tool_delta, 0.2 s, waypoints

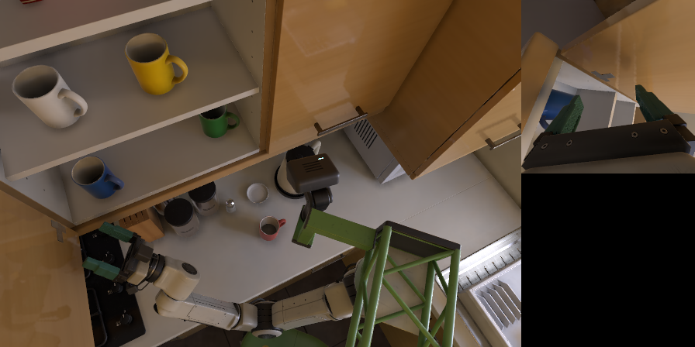R -354 767 177, -78 -56 27, 2 -45 -89, 94. Camera 1342, 2 90 43, 100 -3 0

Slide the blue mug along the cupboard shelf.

R491500500515498486500
